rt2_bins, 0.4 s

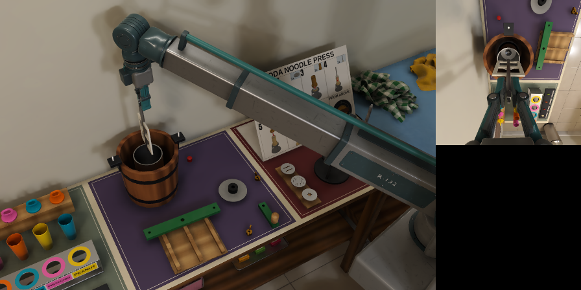R 797 369 372, -1 -3 -100, -99 15 0, 9. Base. Camera -63 837 1234, 52 -44 -73, -64 -77 1

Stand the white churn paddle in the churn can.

0 128 128 120 128 128 128 234 128 128 128
